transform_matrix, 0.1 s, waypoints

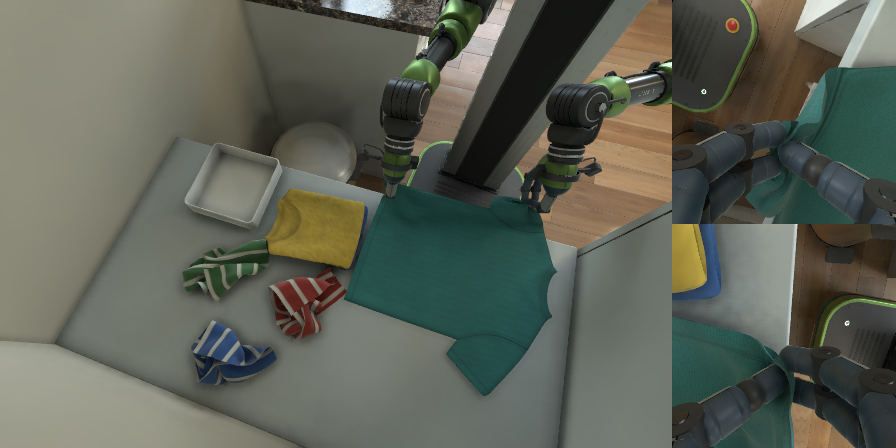R 420 -226 58, 0 0 -100, -97 -26 0, 0, tips 0 -5 141, 12 6 144, -12 7 143. L 335 82 77, 6 4 -100, 91 40 7, 0, tips 0 6 141, 12 -8 144, -12 -7 144. Base. Camera 829 -139 831, -32 -20 -93, -43 90 -5
right matrix: 0.262 -0.965 -0.001 0.420 -0.965 -0.262 0.000 -0.226 0.000 0.001 -1.000 0.058; gripper: 0.000; thumb: 0.000 -0.005 0.141; index: 0.012 0.006 0.144; middle: -0.012 0.007 0.143
left matrix: -0.401 0.914 0.058 0.335 0.916 0.399 0.042 0.082 0.015 0.070 -0.997 0.077; gripper: 0.000; thumb: 0.000 0.006 0.141; index: 0.012 -0.008 0.144; middle: -0.012 -0.007 0.144
base: 0.000 0.000 0.000

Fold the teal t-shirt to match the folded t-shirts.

right matrix: 0.263 -0.961 -0.082 0.435 -0.965 -0.261 -0.026 -0.223 0.004 0.086 -0.996 0.059; gripper: 0.001; thumb: 0.000 0.013 0.130; index: 0.012 -0.010 0.135; middle: -0.012 -0.008 0.136
left matrix: -0.320 0.947 -0.039 0.374 0.947 0.321 0.016 0.086 0.028 -0.032 -0.999 0.091; thumb: 0.000 -0.014 0.130; index: 0.012 0.010 0.135; middle: -0.012 0.009 0.136
